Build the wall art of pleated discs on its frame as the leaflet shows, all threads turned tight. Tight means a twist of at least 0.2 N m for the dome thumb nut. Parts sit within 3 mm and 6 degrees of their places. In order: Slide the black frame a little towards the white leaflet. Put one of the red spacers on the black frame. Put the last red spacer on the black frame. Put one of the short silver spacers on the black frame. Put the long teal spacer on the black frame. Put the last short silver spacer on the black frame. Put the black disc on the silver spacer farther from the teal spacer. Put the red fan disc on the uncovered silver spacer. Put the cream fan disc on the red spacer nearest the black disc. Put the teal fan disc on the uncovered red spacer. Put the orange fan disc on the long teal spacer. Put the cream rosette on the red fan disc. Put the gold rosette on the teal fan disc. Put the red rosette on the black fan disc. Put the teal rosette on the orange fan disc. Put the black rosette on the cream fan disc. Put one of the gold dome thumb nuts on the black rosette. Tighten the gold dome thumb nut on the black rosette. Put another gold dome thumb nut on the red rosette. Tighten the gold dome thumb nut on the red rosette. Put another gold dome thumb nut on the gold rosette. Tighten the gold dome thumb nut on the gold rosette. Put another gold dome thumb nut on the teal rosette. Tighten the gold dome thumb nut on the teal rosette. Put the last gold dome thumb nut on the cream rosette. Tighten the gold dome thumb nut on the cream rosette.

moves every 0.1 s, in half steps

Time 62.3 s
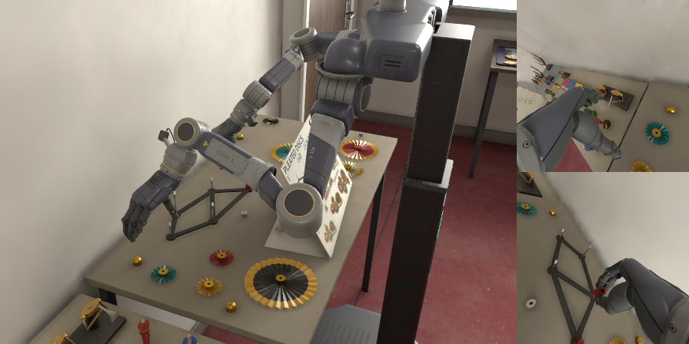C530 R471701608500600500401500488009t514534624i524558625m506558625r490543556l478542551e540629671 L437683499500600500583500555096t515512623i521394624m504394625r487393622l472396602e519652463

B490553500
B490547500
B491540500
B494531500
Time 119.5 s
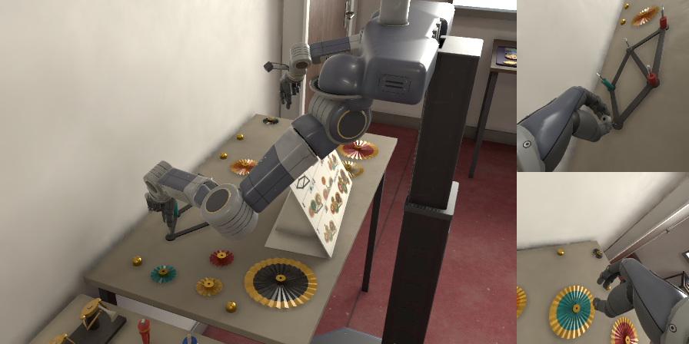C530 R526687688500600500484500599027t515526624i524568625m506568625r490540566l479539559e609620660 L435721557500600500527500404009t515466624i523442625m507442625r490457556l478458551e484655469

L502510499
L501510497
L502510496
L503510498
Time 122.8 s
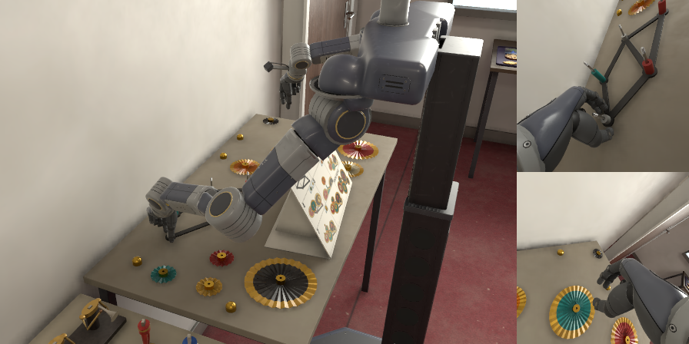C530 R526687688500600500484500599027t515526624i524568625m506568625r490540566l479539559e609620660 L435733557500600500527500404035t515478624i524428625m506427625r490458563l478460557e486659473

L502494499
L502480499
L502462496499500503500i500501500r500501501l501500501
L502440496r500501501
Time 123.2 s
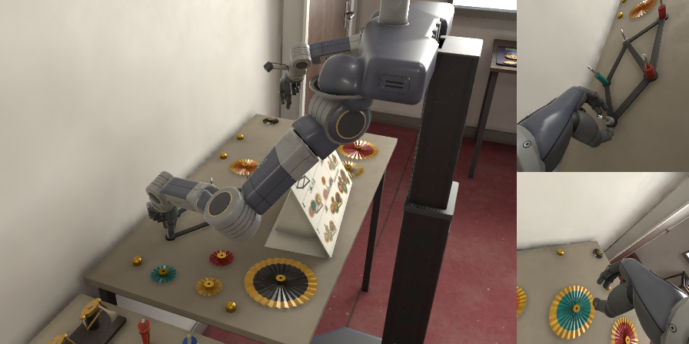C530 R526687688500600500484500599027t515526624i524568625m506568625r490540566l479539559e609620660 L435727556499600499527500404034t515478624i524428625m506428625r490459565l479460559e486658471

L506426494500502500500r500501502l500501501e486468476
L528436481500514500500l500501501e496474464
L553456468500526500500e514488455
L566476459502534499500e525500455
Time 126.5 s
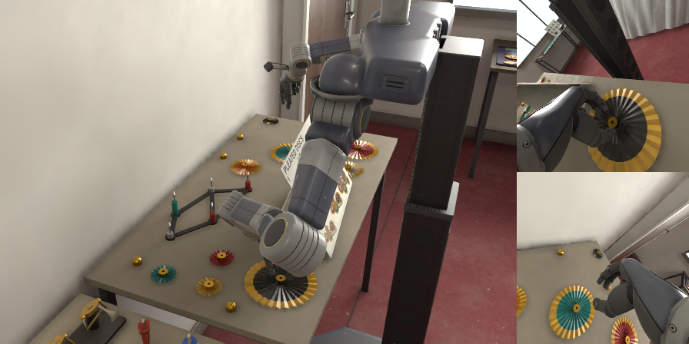C530 R526687688500600500484500599027t515526624i524568625m506568625r490540566l479539559e609620660 L513727509501600500410500456034t515478624i524429625m506428625r490460566l479461560e513648435

L501534497
L501522497
L502514499
L502506499
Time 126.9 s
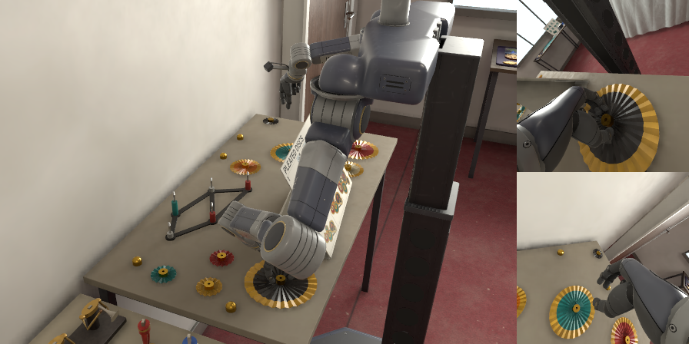C530 R526687688500600500484500599027t515526624i524568625m506568625r490540566l479539559e609620660 L513732509500600500410500456034t515478624i524429625m506428625r490460566l479461560e514651436

hold
hold
L502500499t500496500i500503500m501504500
Li500504500m501505500
Lt500496500i500504500m500505500
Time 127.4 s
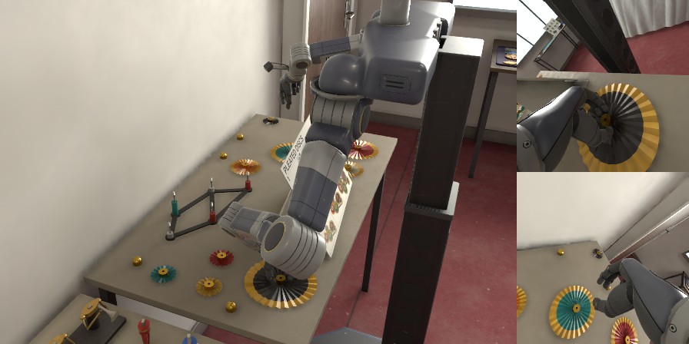C530 R526687688500600500484500599027t515526624i524568625m506568625r490540566l479539559e609620660 L513733509500600500410500456030t515476624i524430625m506431625r490460566l479461560e514651436

Lt499496500i500504500m500505500
Li500504500m500505500
Lt500496500i500504500m500505500
Lt500501500i500504500m500505500
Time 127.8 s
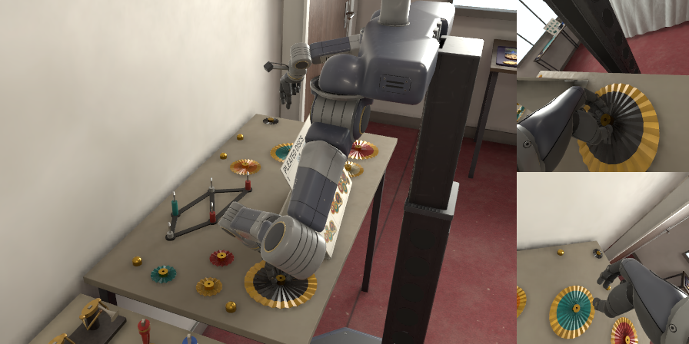C530 R526687688500600500484500599027t515526624i524568625m506568625r490540566l479539559e609620660 L513733509500600500410500456020t515472624i524436625m507437626r490460566l479461560e514651436

Li500504500m500500499
Li500504500m500500499
Li500505500
Lt500496500i500501500m500501500
Lt501492498i499501499m500503499r500499498l500499498
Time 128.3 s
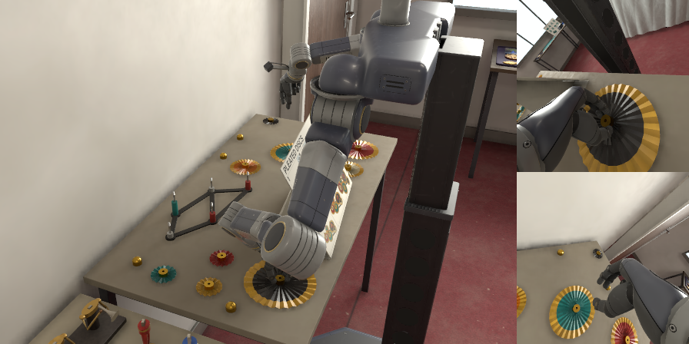C530 R526687688500600500484500599027t515526624i524568625m506568625r490540566l479539559e609620660 L513733509500600500410500456020t515474625i524440626m507438625r490460566l479461560e514651436

Lt501491498i499501499r500500497l501500497
Li499503499r500500497l501500497
Li500504499m499504499r500500497l501500497
Lt500491498i499505498m499505498r500500497
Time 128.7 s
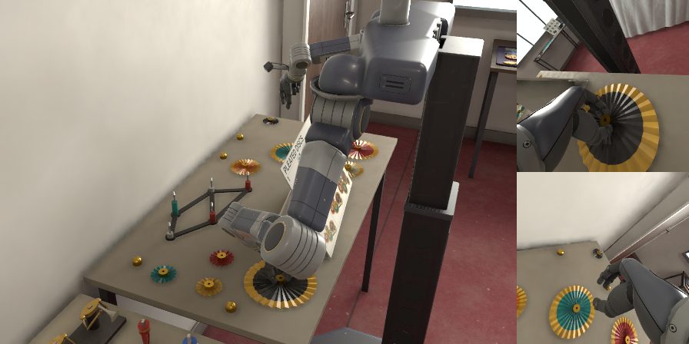C530 R526687688500600500484500599027t515526624i524568625m506568625r490540566l479539559e609620660 L513733509500600500410500456018t515472624i524439625m506438625r490460563l479461556e514651436

Lr500500497l500500498
Lt501490498r500500497l500500498
Ll500499498
Lt501490498i500505499r500499497l500499498
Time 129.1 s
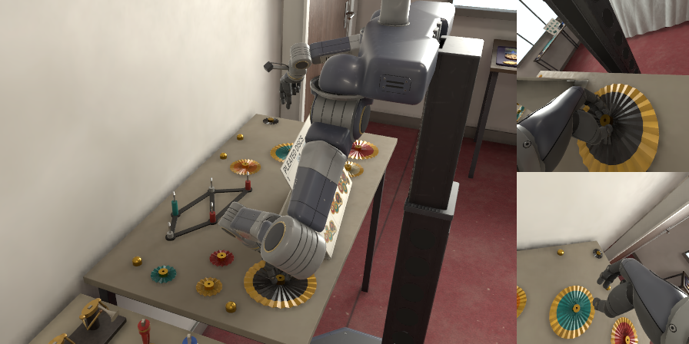C530 R526687688500600500484500599027t515526624i524568625m506568625r490540566l479539559e609620660 L513733509500600500410500456017t515471624i523440625m506439625r491460559l479460553e514651436

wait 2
Lr499499499l500499499
hold
L502496499
L501480497r500499499l500499499
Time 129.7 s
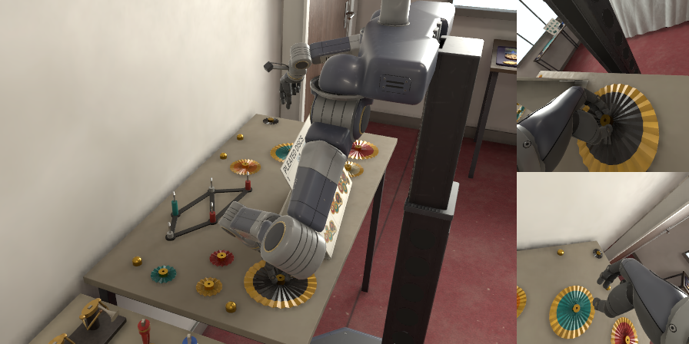C530 R526687688500600500484500599027t515526624i524568625m506568625r490540566l479539559e609620660 L513732509500600500410500456017t515471624i524440625m506438625r490459557l478459552e514651436

L497462499
L482444502501496502500
L462430504500492500500
L439430509500486500500t500488497i499506498m500506498r500499500
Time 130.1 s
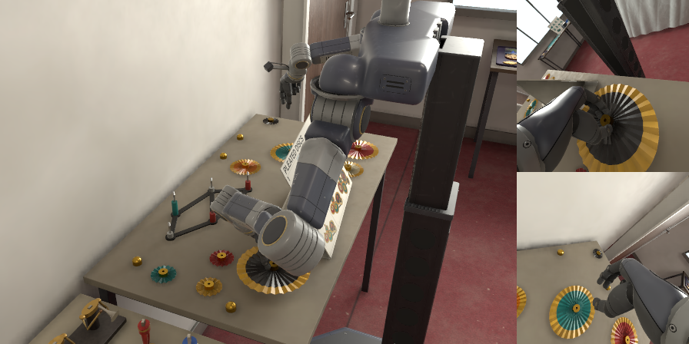C530 R527686688500600500484500599027t515526624i524568625m506568625r490540566l479539559e609620660 L507719509500600500412500452017t515471624i524440625m506438625r490458556l478458551e513647434

L421438514500482500500t500487496m500507498
L409448519500478500500t501486496i498507498e459488515
L406454524500476500500e454488518
L406460528500474500500e455492522
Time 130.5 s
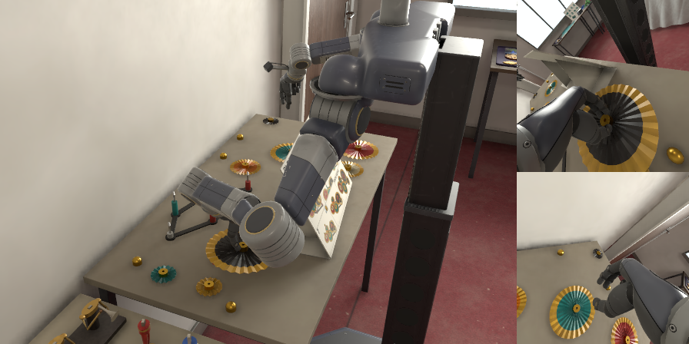C530 R526687688500600500484500599027t515526624i524568625m506568625r490540566l479539559e609620660 L487708514501600500422500438016t515471624i523440625m506438625r490457556l478458551e504644437

L407464533501470502500e455492527
L408466539501468502500e455492530
L413466545501466502500e454492532
L423470553498464501500e459492532
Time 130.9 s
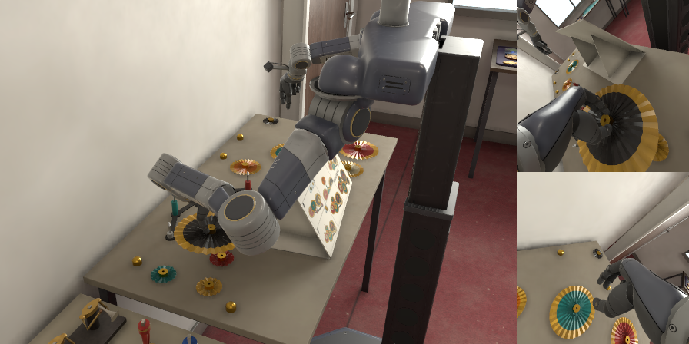C530 R526687688500600500484500599027t515526624i524568625m506568625r490540566l479539559e609620660 L467701524501600500440500420016t515471624i523440625m506438625r490457556l478458551e494642443

L433472558498462501500e461492535
L445474562501462502500e466492532
L457478566501462502500
L470480570501464502500
